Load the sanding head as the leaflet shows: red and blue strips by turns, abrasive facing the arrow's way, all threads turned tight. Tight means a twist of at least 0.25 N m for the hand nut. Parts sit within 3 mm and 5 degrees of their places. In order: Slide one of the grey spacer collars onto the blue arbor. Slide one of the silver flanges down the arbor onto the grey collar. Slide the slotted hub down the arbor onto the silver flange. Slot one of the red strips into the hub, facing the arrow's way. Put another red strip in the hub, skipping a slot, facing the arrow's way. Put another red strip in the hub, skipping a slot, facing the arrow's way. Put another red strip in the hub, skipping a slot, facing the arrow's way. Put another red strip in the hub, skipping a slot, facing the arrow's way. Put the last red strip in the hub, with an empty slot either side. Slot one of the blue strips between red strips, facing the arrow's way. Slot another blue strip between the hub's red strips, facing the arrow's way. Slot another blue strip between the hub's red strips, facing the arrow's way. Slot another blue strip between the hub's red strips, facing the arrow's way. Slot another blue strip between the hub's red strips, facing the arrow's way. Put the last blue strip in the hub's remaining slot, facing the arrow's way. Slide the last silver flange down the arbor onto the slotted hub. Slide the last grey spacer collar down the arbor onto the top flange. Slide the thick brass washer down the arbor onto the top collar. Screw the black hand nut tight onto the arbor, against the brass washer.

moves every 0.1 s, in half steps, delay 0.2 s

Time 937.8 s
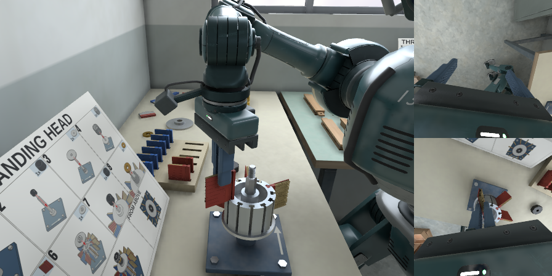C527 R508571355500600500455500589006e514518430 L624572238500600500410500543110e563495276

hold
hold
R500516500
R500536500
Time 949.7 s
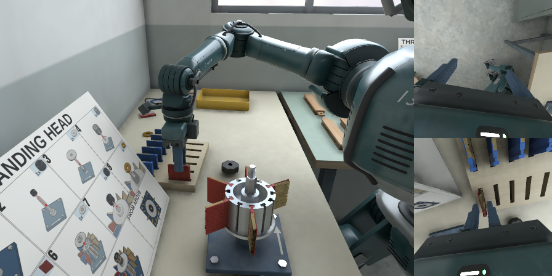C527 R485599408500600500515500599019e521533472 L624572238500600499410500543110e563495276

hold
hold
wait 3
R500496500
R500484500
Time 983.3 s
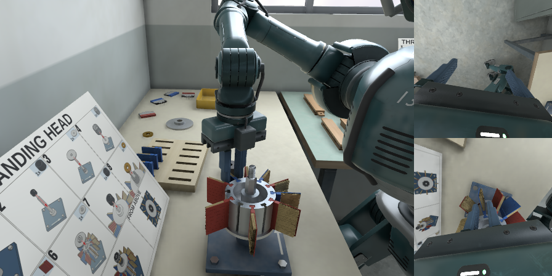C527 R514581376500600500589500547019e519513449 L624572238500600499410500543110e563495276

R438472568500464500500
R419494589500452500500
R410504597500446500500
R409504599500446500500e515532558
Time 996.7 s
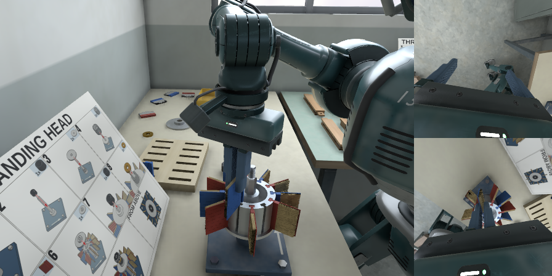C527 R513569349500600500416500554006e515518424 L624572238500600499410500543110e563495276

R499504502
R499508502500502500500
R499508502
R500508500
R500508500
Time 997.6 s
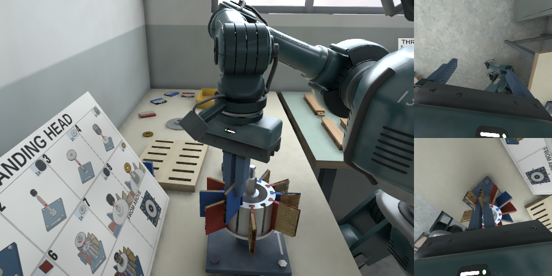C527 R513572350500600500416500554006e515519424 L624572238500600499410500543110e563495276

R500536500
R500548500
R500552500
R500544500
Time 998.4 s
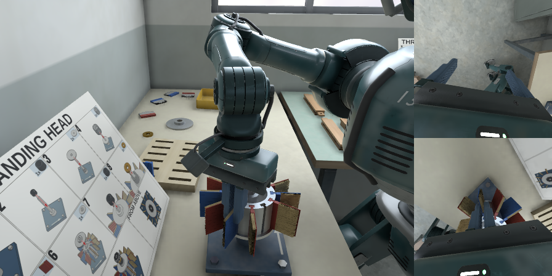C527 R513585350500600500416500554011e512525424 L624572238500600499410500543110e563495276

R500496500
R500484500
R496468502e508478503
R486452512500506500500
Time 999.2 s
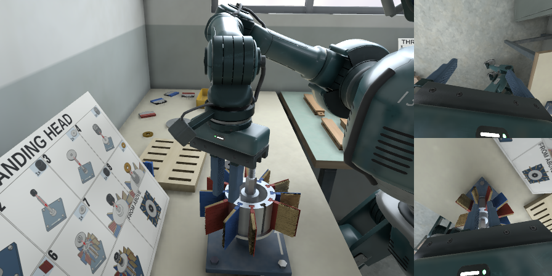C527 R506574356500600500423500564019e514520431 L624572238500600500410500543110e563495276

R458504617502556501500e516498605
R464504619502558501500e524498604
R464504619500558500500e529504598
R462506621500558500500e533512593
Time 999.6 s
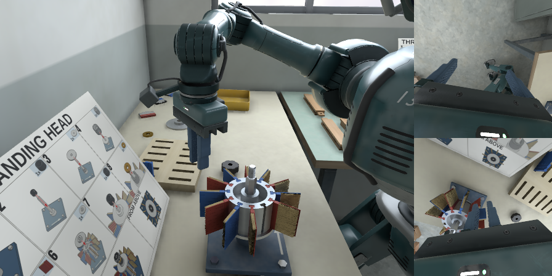C527 R497575378499600500451500587019e515520448 L624572238500600500410500543110e563495276

R459508616500558500500e535512581
R444518596501550498500
R427530572503540500500
R412542543502530501500
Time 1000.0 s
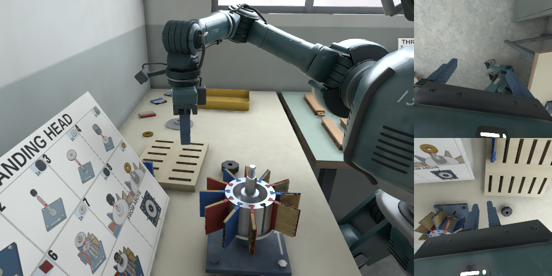C527 R488576404500600499493501600019e523522468 L624572238500600499410500543110e563495276

R409544517502518501500
R423546503502510501500
R441544497502506501500
R460536496
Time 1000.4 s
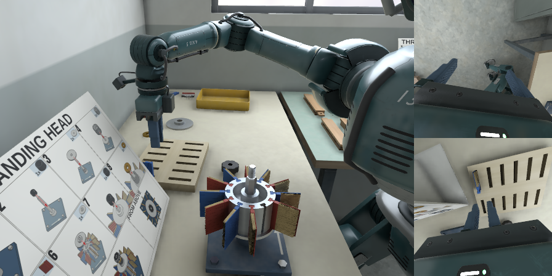C527 R469585412500600500513500599019e520528468 L624572238500600500410500543110e563495276

R477528494
R490516497
hold
hold
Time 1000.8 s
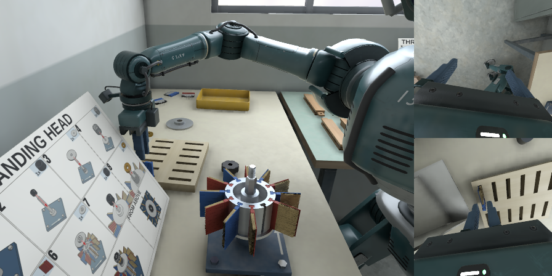C527 R462593411500600500515500599019e516533462 L624572238500600500410500543110e563495276

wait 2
R500516497
R500534497e498510499
R500538500e498510499
R500528500499500502481e499508502
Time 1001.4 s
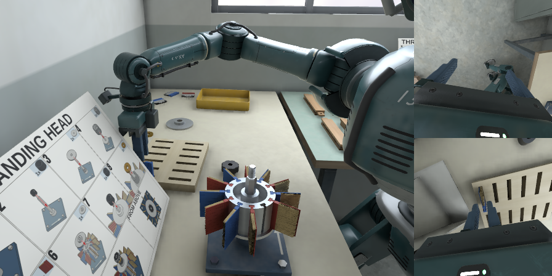C527 R462594411500600500515500599019e516533462 L624572238500600499410500543110e563495276

R500514500
hold
hold
hold
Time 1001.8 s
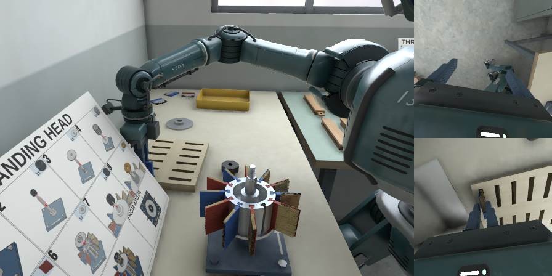C527 R462600411499600500515500599009e516535462 L624572238500600499410500543110e563495276

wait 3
R500498500
R500484500
R500466500
R500446500
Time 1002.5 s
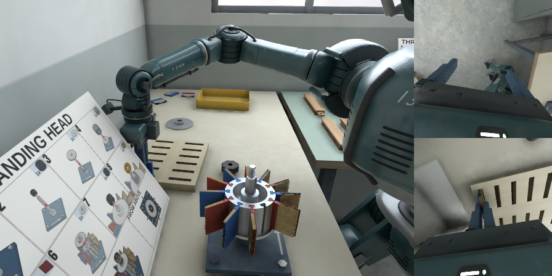C527 R462600411499600500515500599006e516534462 L624572238500600499410500543110e563495276

R503432500501502498500
R519418495500520497500
R541410487500542500500
R569426481500568500500e526450518
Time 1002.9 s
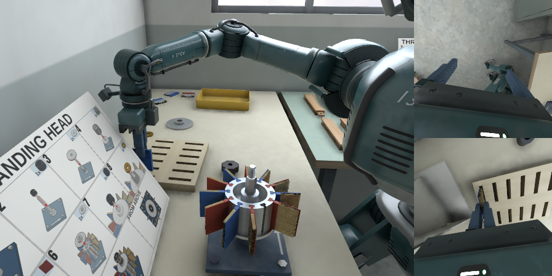C527 R462587411500600500518500598006e517528462 L624572238500600499410500543110e563495276

R590452477500588500500e531454525
R597464475500600500500e531460525
R596466469498604499500e529458515
R585470458498604499500e521456496
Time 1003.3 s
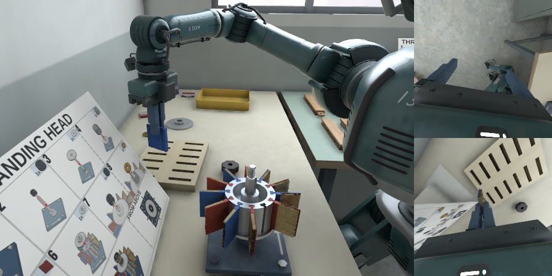C527 R479572407499600500567501574006e524518468 L624572238500600500410500543110e563495276

R571478446500604500500e513456477
R551486433500604500500e503456454
R535492421498606499500e497458436
R524496412498606499500e496460422
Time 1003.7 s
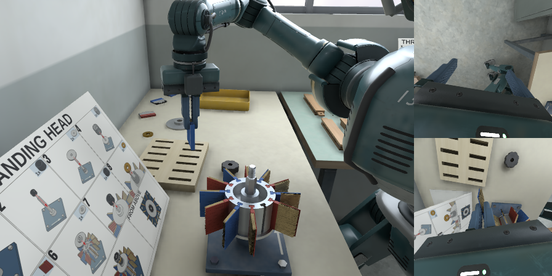C527 R495567398499600500599501514006e527511466 L624572238500600499410500543110e563495276

R520498408499604502500e499460412
R516500406499604502500e504464408
R515500407499604502500e509468405
R515500407499604502500e513472403
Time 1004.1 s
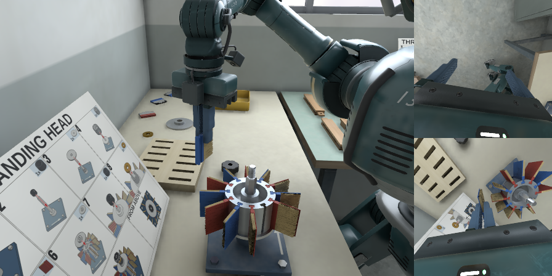C527 R501566380500600500579500439006e527501449 L624572238500600499410500543110e563495276

R518500407499604502500e520476404
R530500414499604502500e531476410
R544500425499604502500
R561500446499604502500
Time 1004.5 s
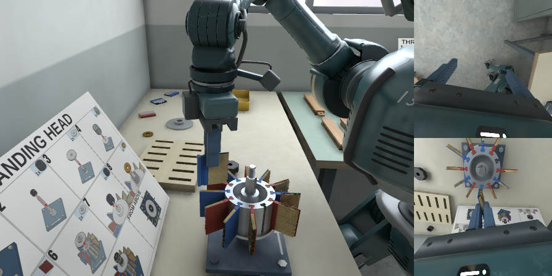C527 R506566356500600500502500400006e532494423 L624572238500600499410500543110e563495276

R572502468499602502500
R570504492497590500500
R562506511498576499500e540470504
R543512516500552497500e521484509
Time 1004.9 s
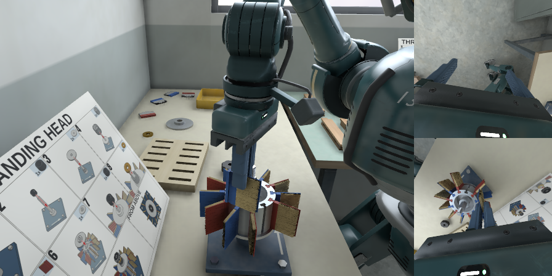C527 R520566346499600500432499427006e544486413 L624572238500600499410500543110e563495276

R523516510501528498500e510492503
R509512505500512500500
R504504501500504500500
R500500500
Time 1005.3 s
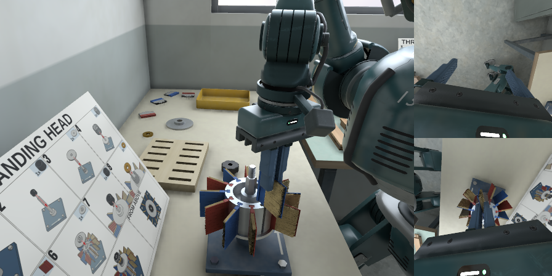C527 R527569349500600500412500453006e547484414 L624572238500600499410500543110e563495276

hold
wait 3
R501500498
R504502498
R505506497
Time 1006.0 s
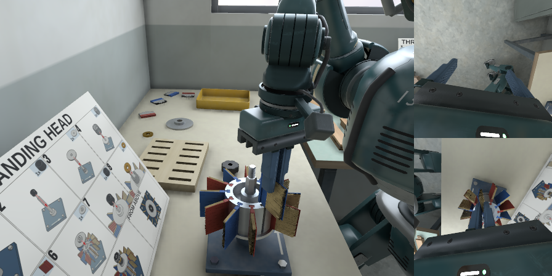C527 R528569349500600500411500454006e547483414 L624572238500600500410500543110e563495276

R504508498
R501510498
R500510500
R500508500
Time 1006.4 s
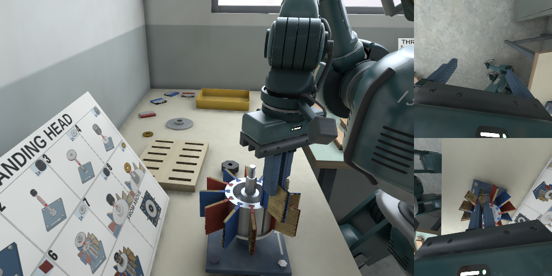C527 R529571348500600500411500454006e547484413 L624572238500600499410500543110e563495276

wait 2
R500500500
hold
R500508500
R500524500
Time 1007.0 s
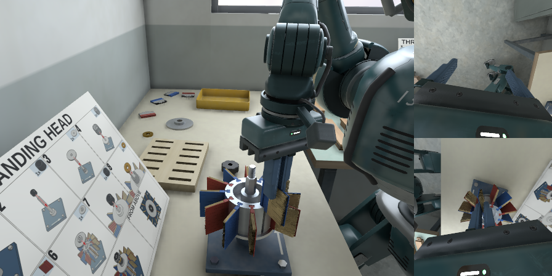C527 R529572348500600500411500454006e547484413 L624572238500600499410500543110e563495276

R500540500
R500550500
R500550500
R500538500
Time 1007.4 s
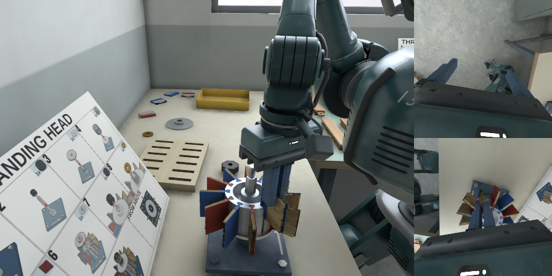C527 R529577348500600500411500454006e546485411 L624572238500600499410500543110e563495276

R500522500500500500513
R500510500
hold
hold
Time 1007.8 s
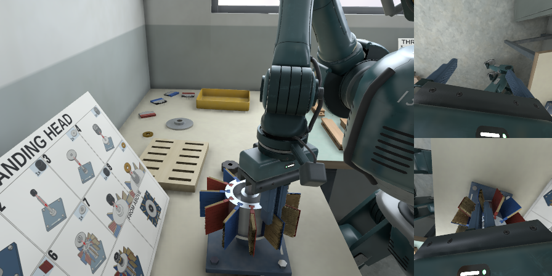C527 R529585348500600500411500454012e544488408 L624572238500600499410500543110e563495276

R500492500
R500476500
R500452500500500500537
R500426500
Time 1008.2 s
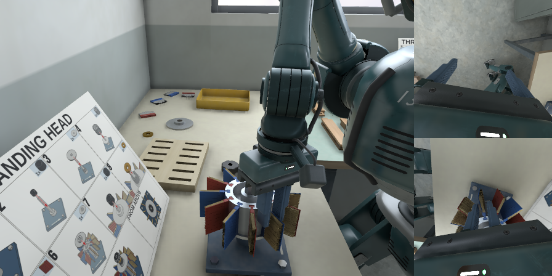C527 R529585348500600500411500454019e544488408 L624572238500600499410500543110e563495276

R494414513500498500500
R486418543500492500500
R476440575500486500500e489492591
R465472605501482498500e471508613
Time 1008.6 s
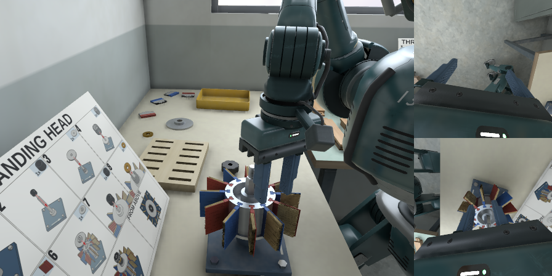C527 R528571349500600500411500454043e547483414 L624572238500600500410500543110e563495276

R459496618501478498500e471518620
R458500623501478498500e473532627
R458500623501478498500e484538623
R457502624500478500500e490550622
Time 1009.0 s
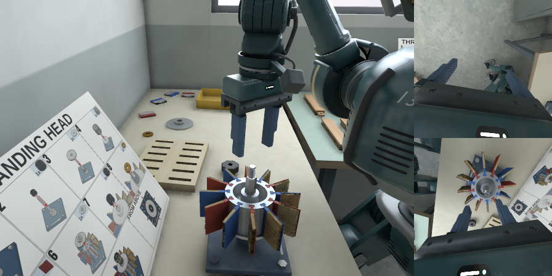C527 R521562370500600499418499442056e544484438 L624572238500600500410500543110e563495276

R459502626502478501500e498558618
R459502626503478500500e508564609
R458502623503478500500e513572600
R455500623503478500500e521568589
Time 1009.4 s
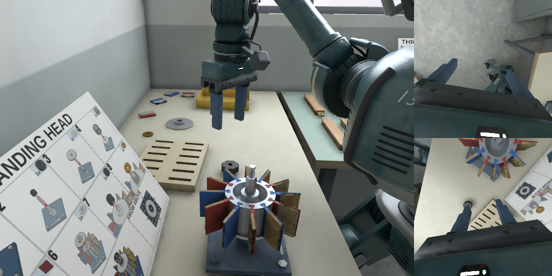C527 R512562398500600499429499430056e541495466 L624572238500600500410500543110e563495276

R456500626502478501500e530558575
R457500624502478501500e534552563
R457500624501478498500e531548551
R454500625501478498500e528546542
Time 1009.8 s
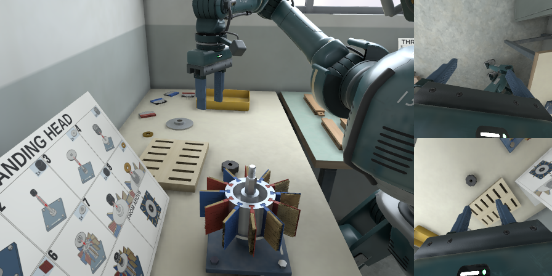C527 R501562428499600499443499418056e548512489 L624572238500600500410500543110e563495276

R454500625502478501500e524540534
R457502624502478501500e518534525
R457506624503478500500e512528517
R457518622503478500500e503532512
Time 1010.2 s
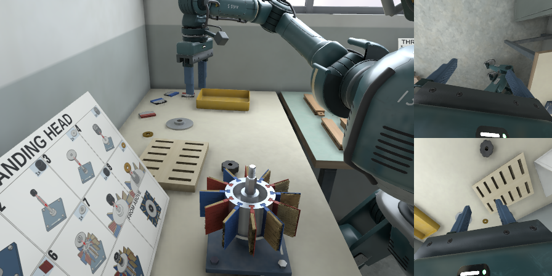C527 R493563452500600499456499410056e552520496 L624572238500600500410500543110e563495276

R457538614502478501500e498536512
R462564602502482501500
R466586591502484501500
R470600579502486501500e491540505
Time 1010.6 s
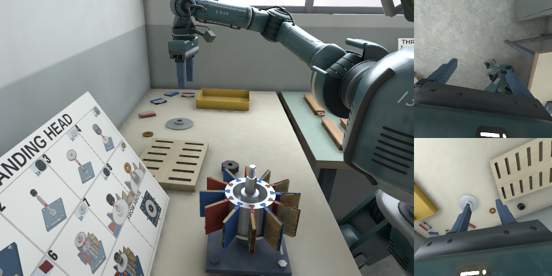C527 R483569481500600499473499404056e554529500 L624572238500600500410500543110e563495276

R474600568502488501500e492544504
R478592559502488501500
R482572545502490501500
R486548530
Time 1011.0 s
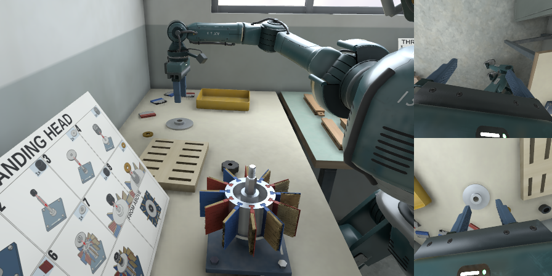C527 R478588496501600499482499402056e552536501 L624572238500600500410500543110e563495276

R491528518500498503500
R495512506500498503500
hold
R498500499
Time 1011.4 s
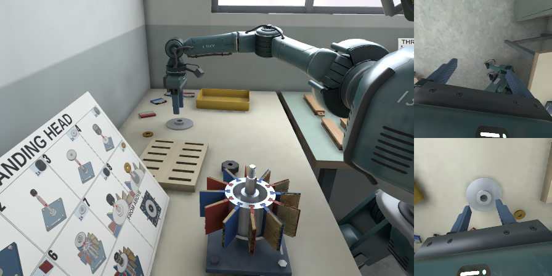C527 R475599504500600499486499401056e549539500 L624572238500600500410500543110e563495276

hold
hold
R502516497
R503534492
R504540495501500498500
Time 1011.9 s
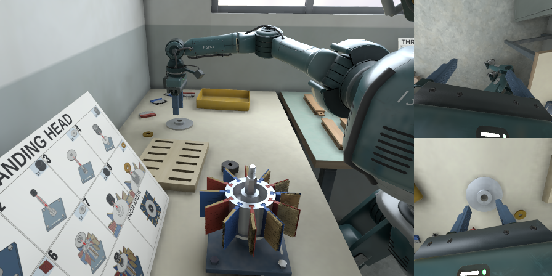C527 R475600504500600500487499401056e549539500 L624572238500600500410500543110e563495276

R504536495
R501530496
R501524498500500500469
R500514500
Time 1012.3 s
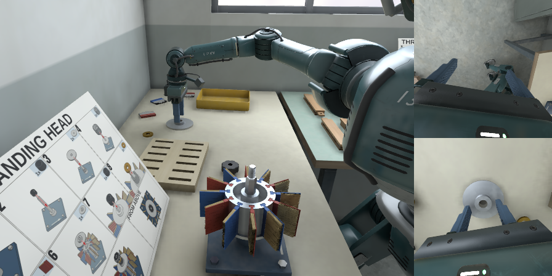C527 R475608502500600500487500401056e549541500 L624572238500600500410500543110e563495276

hold
hold
hold
hold
